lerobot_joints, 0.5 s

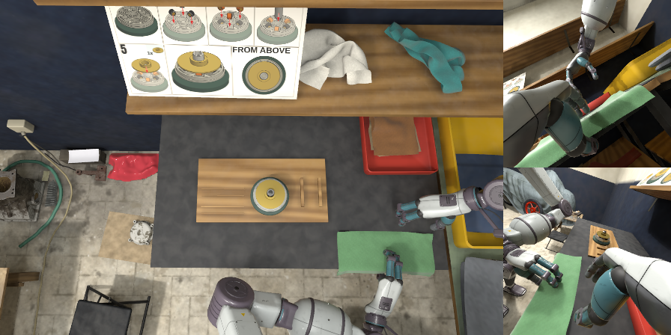R joints 120 42 -111 92 132 -57 -53, 669 -96 118, -27 -1 -96, 2 100 -1, 75, tips 21 10 153, 30 106 155, 6 106 155. L joints 65 30 -101 120 -56 -94 95, 538 -56 -7, 79 -5 -62, -61 4 -79, 60, tips 21 -18 153, 30 -98 155, 6 -98 154. Torso joints 451. Base. Camera 458 383 1209, 25 5 -97, 19 -98 0
{"right_j1.pos": 119.7, "right_j2.pos": 42.0, "right_j3.pos": -110.6, "right_j4.pos": 92.4, "right_j5.pos": 132.5, "right_j6.pos": -56.7, "right_j7.pos": -52.6, "right_grip.pos": 63, "right_thumb_x.pos": 21.1, "right_thumb_y.pos": 10.3, "right_thumb_z.pos": 153.3, "right_index_x.pos": 30.1, "right_index_y.pos": 106.3, "right_index_z.pos": 154.9, "right_middle_x.pos": 5.9, "right_middle_y.pos": 106.0, "right_middle_z.pos": 154.5, "left_j1.pos": 64.5, "left_j2.pos": 29.5, "left_j3.pos": -100.7, "left_j4.pos": 119.7, "left_j5.pos": -55.8, "left_j6.pos": -94.0, "left_j7.pos": 95.4, "left_grip.pos": 50, "left_thumb_x.pos": 21.0, "left_thumb_y.pos": -17.7, "left_thumb_z.pos": 153.1, "left_index_x.pos": 30.0, "left_index_y.pos": -97.7, "left_index_z.pos": 154.5, "left_middle_x.pos": 5.6, "left_middle_y.pos": -97.7, "left_middle_z.pos": 154.2, "t1.pos": 451.1, "forward.pos": 0.0, "left.pos": 0.0, "turn_left.pos": 0.0}

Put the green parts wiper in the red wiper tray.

{"right_j1.pos": 116.5, "right_j2.pos": 34.8, "right_j3.pos": -108.5, "right_j4.pos": 82.6, "right_j5.pos": 136.9, "right_j6.pos": -68.6, "right_j7.pos": -62.1, "right_grip.pos": 63, "right_thumb_x.pos": 21.2, "right_thumb_y.pos": 10.2, "right_thumb_z.pos": 153.3, "right_index_x.pos": 30.1, "right_index_y.pos": 106.5, "right_index_z.pos": 154.9, "right_middle_x.pos": 6.0, "right_middle_y.pos": 106.5, "right_middle_z.pos": 154.6, "left_j1.pos": 64.4, "left_j2.pos": 29.5, "left_j3.pos": -100.4, "left_j4.pos": 121.4, "left_j5.pos": -55.9, "left_j6.pos": -94.7, "left_j7.pos": 93.8, "left_grip.pos": 50, "left_thumb_x.pos": 21.1, "left_thumb_y.pos": -17.5, "left_thumb_z.pos": 153.1, "left_index_x.pos": 30.0, "left_index_y.pos": -97.9, "left_index_z.pos": 154.6, "left_middle_x.pos": 5.7, "left_middle_y.pos": -97.8, "left_middle_z.pos": 154.2, "t1.pos": 452.2, "forward.pos": 0.1, "left.pos": 0.1, "turn_left.pos": 0.0}
